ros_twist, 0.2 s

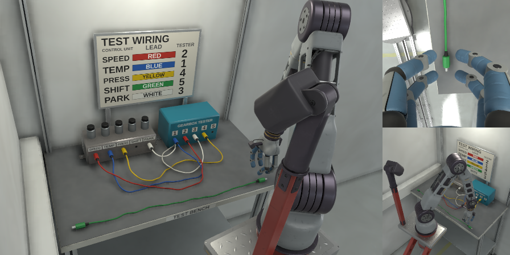R 509 -203 85, 2 5 -100, 99 -15 1, 27, tips 19 -21 147, 18 22 146, -18 22 146, -18 -22 146. Base. Camera -124 626 905, 67 -49 -56, -53 -84 10

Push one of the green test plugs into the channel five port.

twist: {linear: {x: -0.001, y: -0.003, z: 0.001}, angular: {x: 0.00, y: 0.00, z: 0.00}}
gripper: {position: 0.027}
thumb: {thumb_x: 0.000, thumb_y: 0.000, thumb_z: 0.000}
index: {index_x: 0.000, index_y: 0.000, index_z: 0.000}
middle: {middle_x: 0.000, middle_y: 0.000, middle_z: 0.000}
ring: {ring_x: 0.000, ring_y: 0.000, ring_z: 0.000}
cmd_vel: {linear: {x: 0.000, y: 0.000}, angular: {z: 0.00}}
